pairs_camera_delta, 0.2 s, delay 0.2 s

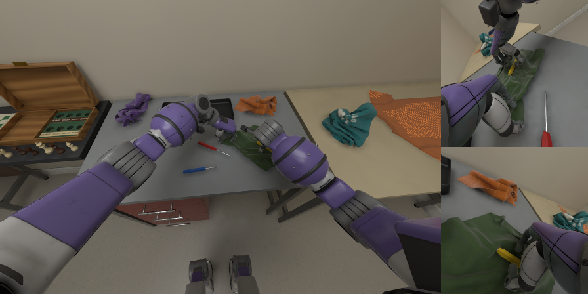R 196 -3 650, 0 58 82, 62 -64 45, 15, tips 17 26 107, 18 68 108, 6 43 74, -10 40 66. L 27 -28 660, 0 58 82, -99 10 -6, 16, tips 15 -25 124, 16 -69 125, 6 -43 74, -10 -40 66. Base. Head -5 55. Camera 1342, 0 -57 -82

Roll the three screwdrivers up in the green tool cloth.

R: position x=+0 y=+8 z=+11 rotation rx=+0.1 ry=+0.0 rz=+0.0 grip=+1 thumb thumb_x=+0 thumb_y=+0 thumb_z=+0 index index_x=+0 index_y=+0 index_z=+0 middle middle_x=+0 middle_y=+0 middle_z=+0 ring ring_x=+0 ring_y=+0 ring_z=+0 | L: position x=+0 y=+3 z=+5 grip=-10 thumb thumb_x=+0 thumb_y=-8 thumb_z=-1 index index_x=+0 index_y=+6 index_z=-1 middle middle_x=+0 middle_y=+0 middle_z=-3 ring ring_x=+0 ring_y=+0 ring_z=-2
